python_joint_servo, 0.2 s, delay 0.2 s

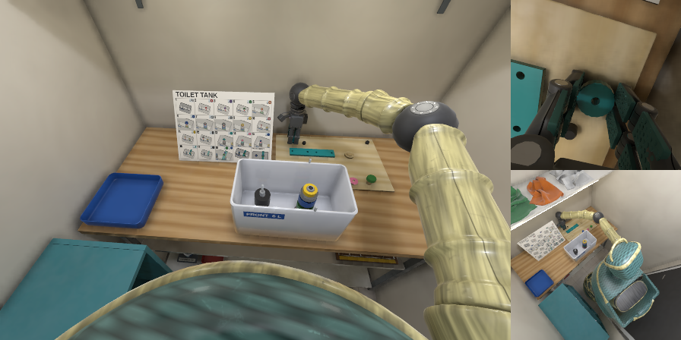R joints 92 6 64 54 107 71 -55, 943 48 29, 0 -1 -100, 99 17 0, 39. Torso joints 677. Base. Camera 126 20 702, 63 17 -75, 26 -97 0
arm.servo_j([1.609, 0.107, 1.117, 0.944, 1.868, 1.239, -0.959])
arm.gripper.move(0.039)
torso.move(0.677)
base.move(0.000, 0.000, 0.000)

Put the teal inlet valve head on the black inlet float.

arm.servo_j([1.679, 0.133, 1.135, 1.006, 1.887, 1.284, -0.900])
arm.gripper.move(0.029)
